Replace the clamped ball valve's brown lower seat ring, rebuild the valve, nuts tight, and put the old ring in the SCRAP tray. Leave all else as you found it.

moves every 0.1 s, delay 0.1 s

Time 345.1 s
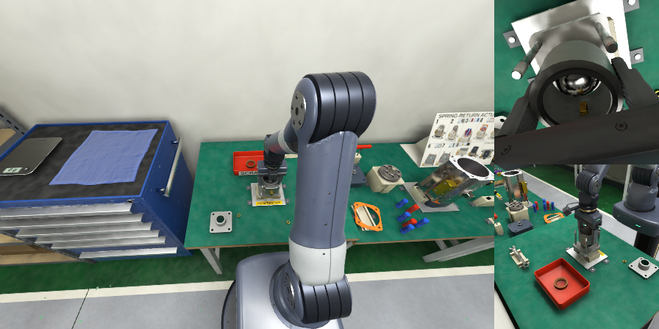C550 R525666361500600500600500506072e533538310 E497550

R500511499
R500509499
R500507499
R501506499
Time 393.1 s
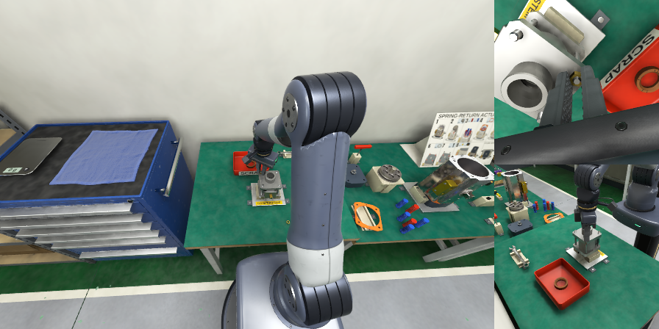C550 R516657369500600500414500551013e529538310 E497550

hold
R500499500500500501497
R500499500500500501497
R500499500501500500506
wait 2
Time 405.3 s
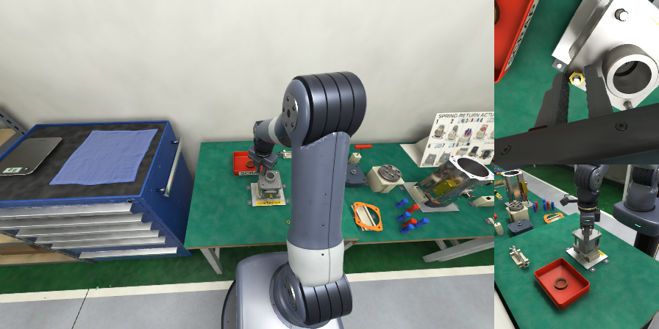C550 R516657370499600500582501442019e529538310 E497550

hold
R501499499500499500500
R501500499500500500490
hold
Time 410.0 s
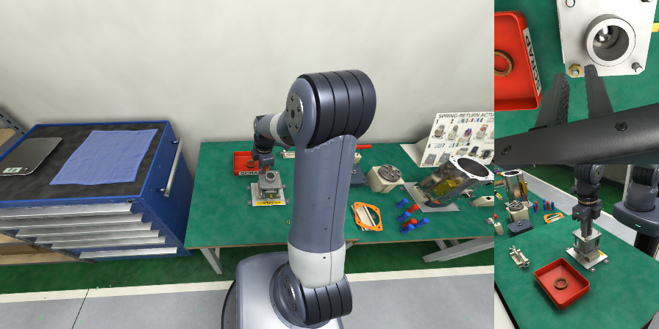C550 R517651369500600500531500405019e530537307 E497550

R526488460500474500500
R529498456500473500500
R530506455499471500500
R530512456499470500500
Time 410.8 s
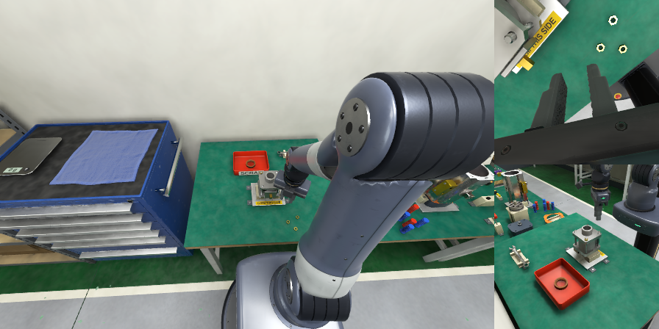C550 R537658333499600501592501461024e535530284 E497550

R512546482499473500500
R508547488500476499500
R504538495500482499500
R502526498500489500500
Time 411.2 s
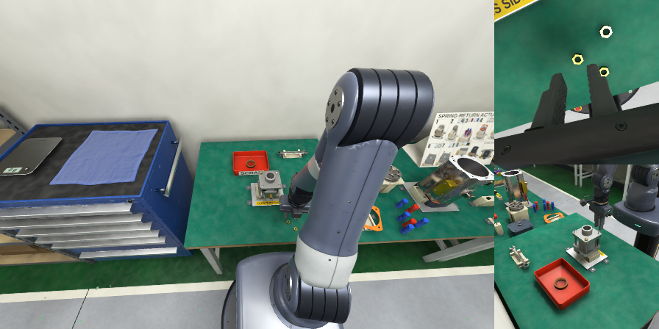C551 R541678326500600500600500498024e539536302 E497550

R501513499500495500500
hold
hold
R500499500
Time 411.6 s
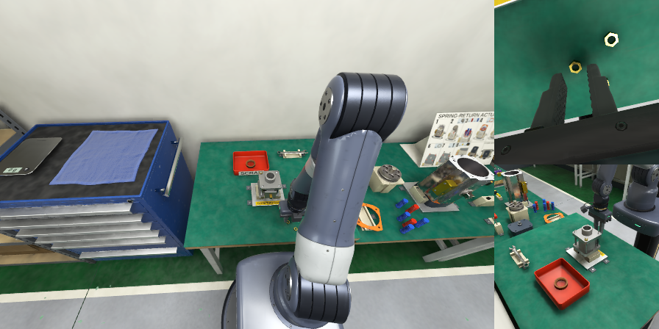C550 R545681327500600500600500506024e544539312 E497550

hold
hold
R500500500
R500500501
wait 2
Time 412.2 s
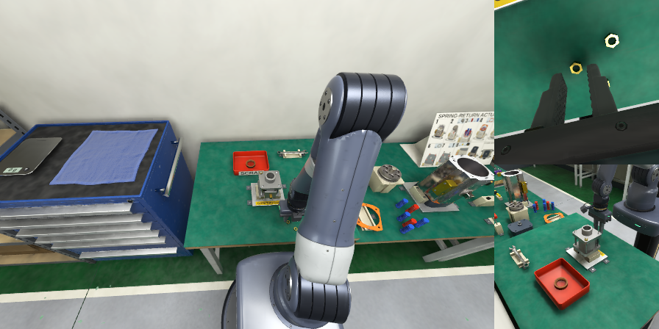C551 R542683326500600500600500505024e540541311 E497550

hold
R500507499
R500515500
R500516500
R500512500
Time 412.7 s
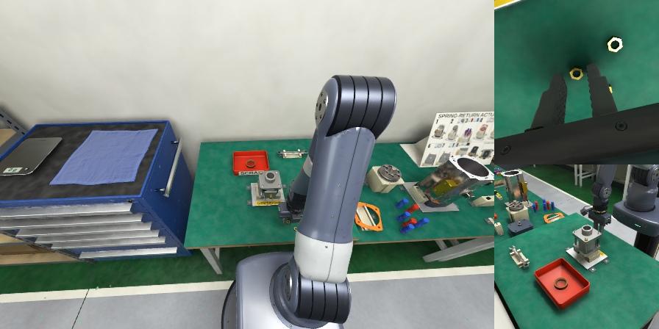C550 R542688326500600500600500505024e541544315 E497550

R500507499
hold
hold
hold
R500499500500500500485
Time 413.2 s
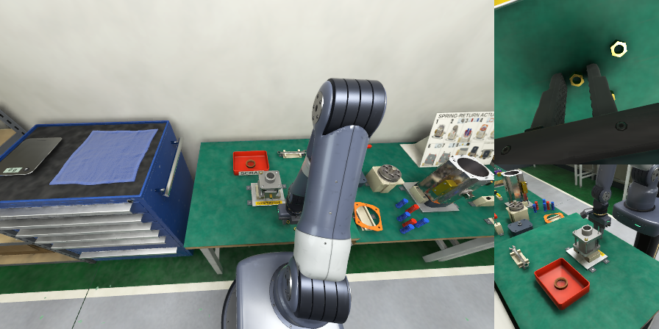C550 R545688327500600500600500506024e545545320 E497550

hold
hold
hold
hold
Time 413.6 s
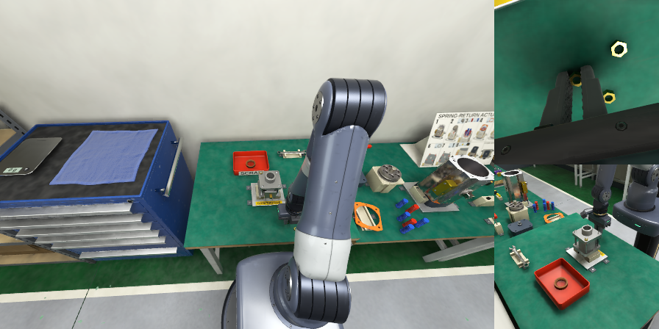C550 R545688328500600500600500506013e545545320 E497550

hold
R501500499500500500497
R501500499500500500497
R500500499500500500497
R500500500500500500506
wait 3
R500489500501496500500
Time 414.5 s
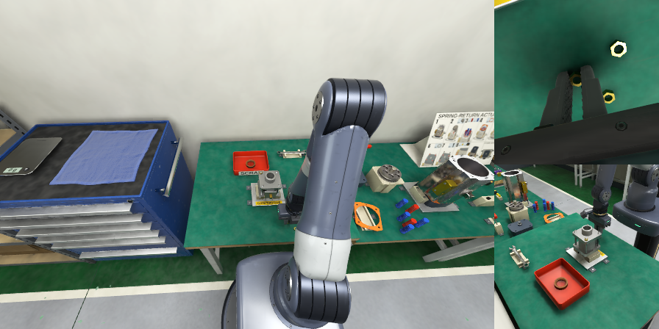C551 R541690326500600500600500505012e541547318 E497550

R500477500501490500500
R500465500500479500500
R499456502500468500500
R498451506500459500500
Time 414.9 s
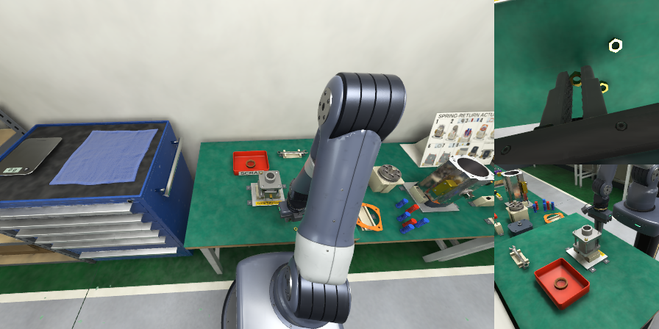C550 R545679328500600500597500522012e544538309 E497550

R496451511500455499500
R493454517500451499500
R491459522499448500500
R488467530499446500500
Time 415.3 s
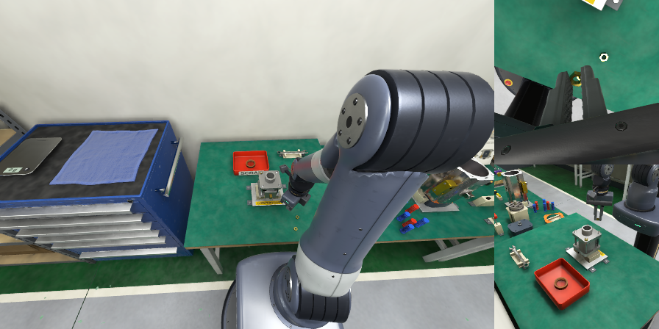C550 R539660331500600501563499577012e537530285 E497550

R486477536500446500500
R485489539500448500500
R485498539500453500500
R490509525501470500500
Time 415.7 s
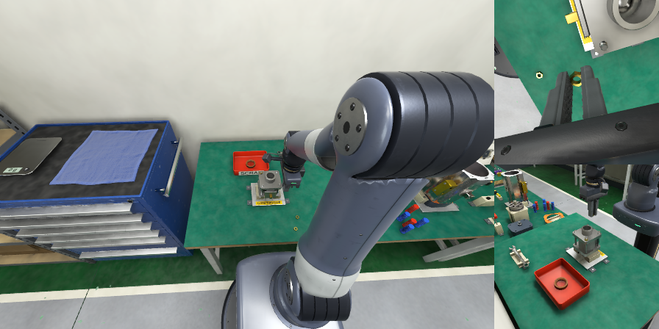C550 R533650346500600500488500599012e535530287 E497550

R496516509501487500500
R500512501
hold
hold
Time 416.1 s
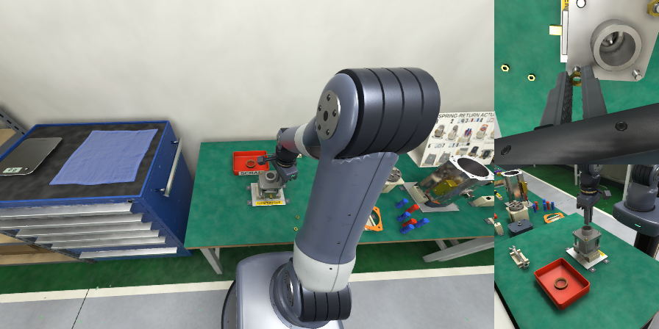C550 R534653354500600500460500592012e537531296 E497550

hold
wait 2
R500502499
R500504499
R500505499
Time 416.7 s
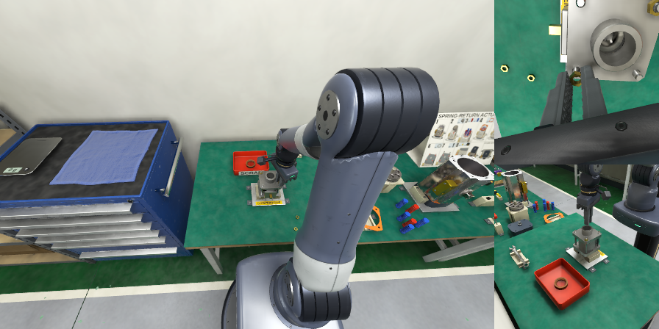C551 R531655352500600500461500592012e534533295 E497550

R500505499
R501504499
R501504500
R500503500
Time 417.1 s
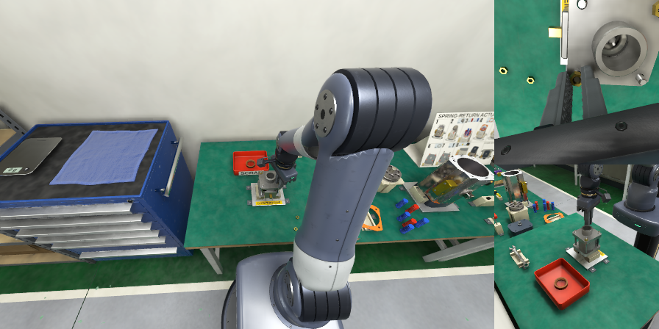C551 R531657352500600500461500592013e533534297 E497550

hold
hold
R500501500500523501500
R500501500500546501500
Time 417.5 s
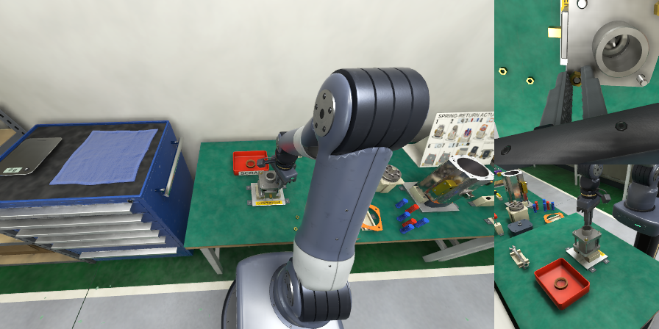C550 R531658352500600500465500594012e533534297 E497550

R500501500500555500500
R500501499500555500500
R500501499500556501500
R500501499500556501500
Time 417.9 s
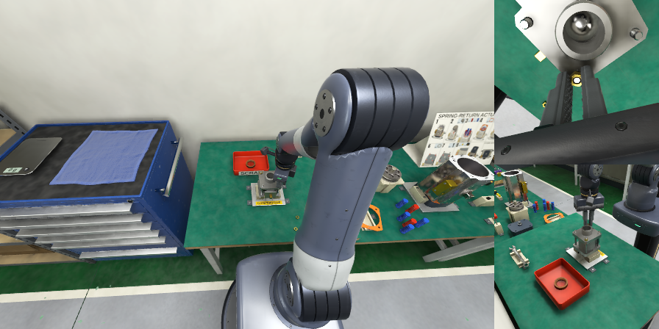C551 R531658353500600500543500590012e533534297 E497550

R500501499500556501500
R500501499500556501500
R500501499500557501500
R500501498499557501500
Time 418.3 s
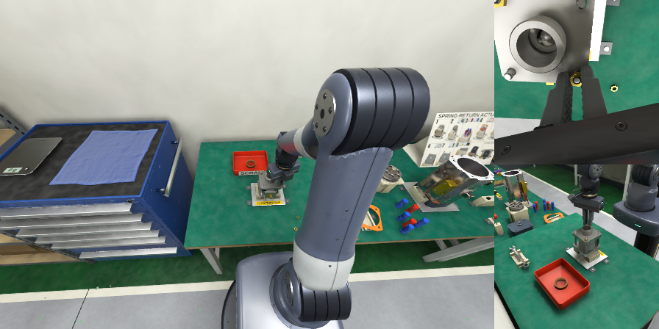C551 R531658353500600501596500529012e533534297 E497550

R500501498499556501500
R500501498500556501500
R499501499500556501500
R499501499499556501500
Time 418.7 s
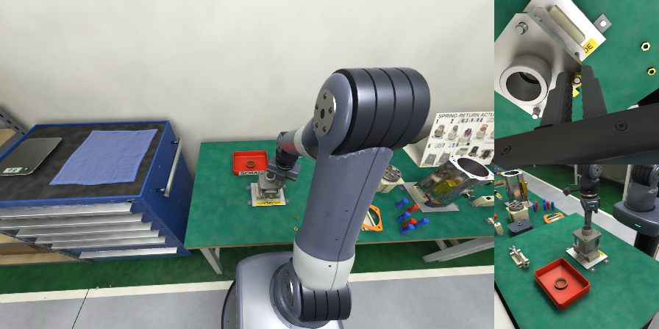C550 R534656354500600501586501448012e537532298 E497550

R499501499499556501500
R499501499500557501500
R499501499500557501500
R499501499500556501500
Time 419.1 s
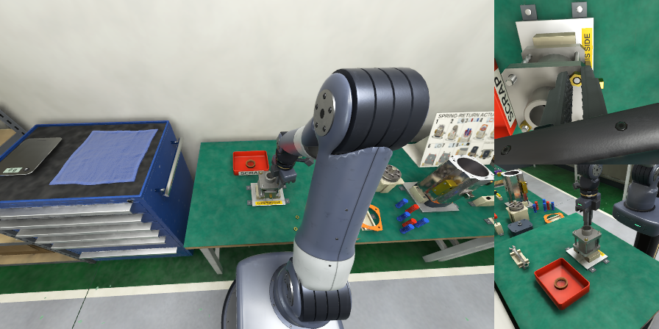C550 R531658352500600500518500402012e533534297 E497550

R499500500500556501500
R499500500500556501500
R499500500500556500500
R499500500500554500500
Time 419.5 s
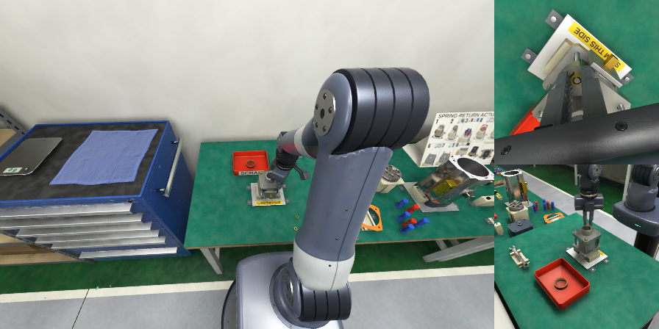C550 R531658352500600500440500420012e534534297 E497550

R499500500501547501500
R499500501501537501510
R499500501500521500507
R500500500
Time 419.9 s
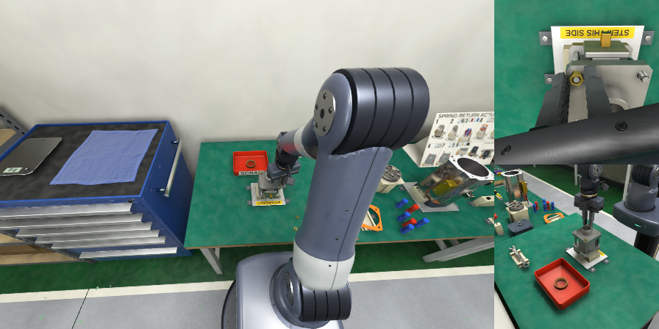C550 R531658353500600500404500470022e534534297 E497550

hold
R501500499500496500500
R501500499500477500500
R500500499500456500500
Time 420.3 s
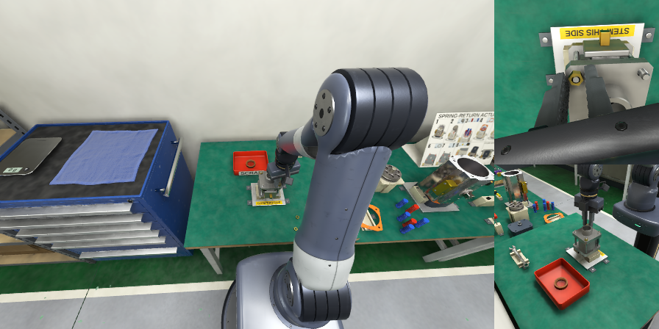C550 R534656354500600500406500466019e537532299 E497550

R500499500500446500500
R500499500500444500500
R501499500500445500500
R501500499500445500500
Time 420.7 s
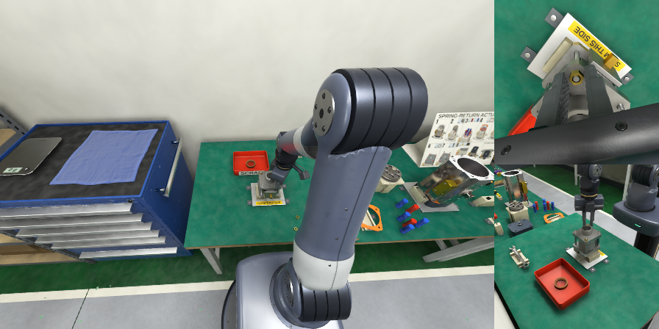C550 R534656354500600500459500409019e537532299 E497550

R501500499500445500500
R500500499500444500500
R500499500500444500500
R500499500500445500500
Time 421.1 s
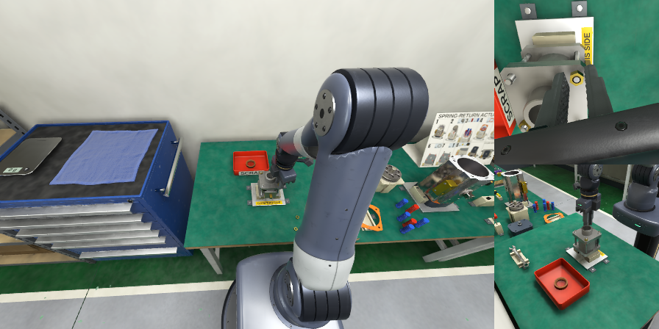C550 R534656354500600500540500408019e537532299 E497550

R501500500500445500500
R501500499500444500500
R500500499500444500500
R500499499500444500500
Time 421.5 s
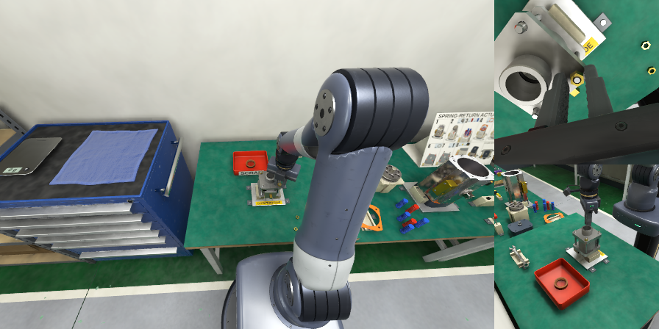C550 R534656354500600500595500467019e538532299 E497550

R500499500500444500500
R501499500500445500500
R501500499500445499500
R501500499501445499500
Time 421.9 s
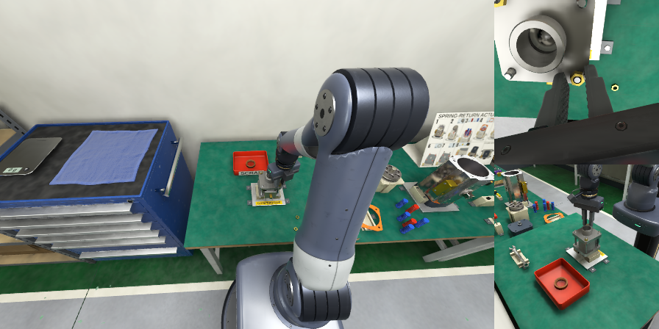C550 R534656354499600500587501549019e538532299 E497550

R500500500500445500500
R500500500500444500500
R500500500500444500500
R501499499500444500500
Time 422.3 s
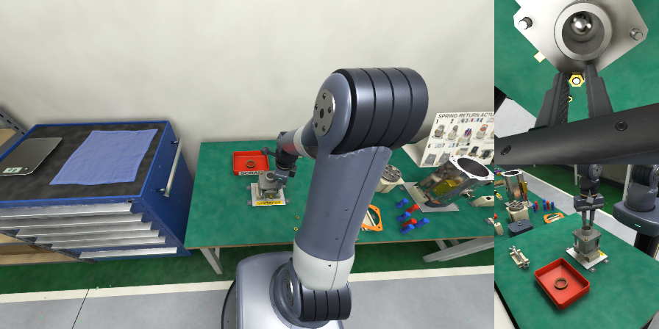C550 R534656354500600500523500597019e537532299 E497550

R501499499500445500500
R500499499501446500500
R500500499501451500500
R501500500500461499500
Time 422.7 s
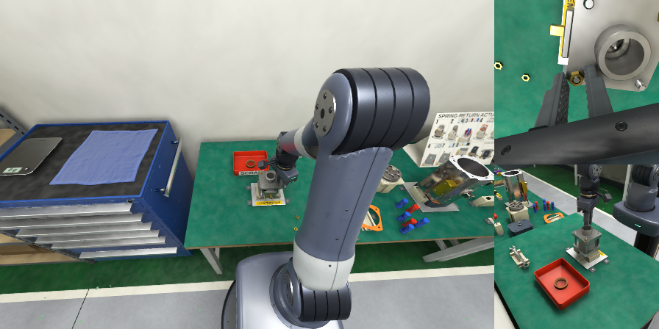C550 R534656354499600500445499583019e538532299 E497550

R501500500500477499500
R500499500500492500500
hold
R500500499500500500490
